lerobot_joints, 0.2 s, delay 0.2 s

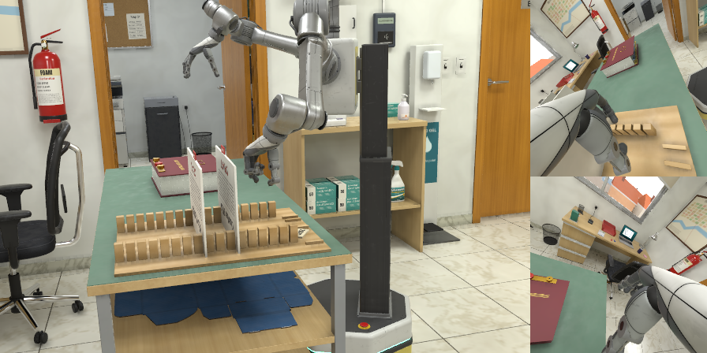R joints 102 32 -61 96 -111 99 -99, 556 76 1231, 0 0 -100, 100 0 0, 104, tips 9 -10 133, 25 112 135, 7 113 135, -11 113 131. L joints 20 118 -112 82 32 64 31, 174 770 968, 0 -1 -100, -84 55 0, 24, tips 15 -23 122, 17 -79 123, 7 -47 80, -11 -44 72. Torso joints 771. Base. Camera -141 2233 1333, 20 -95 -23, -98 -20 -3
{"right_j1.pos": 101.6, "right_j2.pos": 32.0, "right_j3.pos": -60.8, "right_j4.pos": 95.7, "right_j5.pos": -110.6, "right_j6.pos": 99.3, "right_j7.pos": -99.0, "right_grip.pos": 100, "right_thumb_x.pos": 8.8, "right_thumb_y.pos": -10.0, "right_thumb_z.pos": 133.1, "right_index_x.pos": 24.9, "right_index_y.pos": 112.2, "right_index_z.pos": 134.9, "right_middle_x.pos": 6.5, "right_middle_y.pos": 112.7, "right_middle_z.pos": 135.3, "right_ring_x.pos": -11.4, "right_ring_y.pos": 113.1, "right_ring_z.pos": 131.3, "left_j1.pos": 20.1, "left_j2.pos": 117.5, "left_j3.pos": -111.8, "left_j4.pos": 81.7, "left_j5.pos": 32.5, "left_j6.pos": 64.1, "left_j7.pos": 30.5, "left_grip.pos": 23, "left_thumb_x.pos": 15.1, "left_thumb_y.pos": -22.6, "left_thumb_z.pos": 122.4, "left_index_x.pos": 16.9, "left_index_y.pos": -79.3, "left_index_z.pos": 123.2, "left_middle_x.pos": 6.6, "left_middle_y.pos": -46.8, "left_middle_z.pos": 80.2, "left_ring_x.pos": -10.7, "left_ring_y.pos": -43.5, "left_ring_z.pos": 71.5, "t1.pos": 771.4, "forward.pos": 0.0, "left.pos": 0.0, "turn_left.pos": 0.0}

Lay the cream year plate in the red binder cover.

{"right_j1.pos": 101.6, "right_j2.pos": 32.0, "right_j3.pos": -60.8, "right_j4.pos": 95.7, "right_j5.pos": -110.6, "right_j6.pos": 99.3, "right_j7.pos": -99.0, "right_grip.pos": 100, "right_thumb_x.pos": 8.8, "right_thumb_y.pos": -9.9, "right_thumb_z.pos": 133.1, "right_index_x.pos": 24.9, "right_index_y.pos": 112.2, "right_index_z.pos": 134.9, "right_middle_x.pos": 6.5, "right_middle_y.pos": 112.7, "right_middle_z.pos": 135.4, "right_ring_x.pos": -11.4, "right_ring_y.pos": 113.0, "right_ring_z.pos": 131.4, "left_j1.pos": 12.3, "left_j2.pos": 109.4, "left_j3.pos": -122.8, "left_j4.pos": 70.7, "left_j5.pos": 54.3, "left_j6.pos": 73.5, "left_j7.pos": 29.5, "left_grip.pos": 23, "left_thumb_x.pos": 14.9, "left_thumb_y.pos": -22.4, "left_thumb_z.pos": 122.5, "left_index_x.pos": 16.9, "left_index_y.pos": -79.5, "left_index_z.pos": 123.3, "left_middle_x.pos": 6.6, "left_middle_y.pos": -46.8, "left_middle_z.pos": 80.3, "left_ring_x.pos": -10.7, "left_ring_y.pos": -43.5, "left_ring_z.pos": 72.3, "t1.pos": 771.4, "forward.pos": 0.1, "left.pos": 0.0, "turn_left.pos": 0.0}
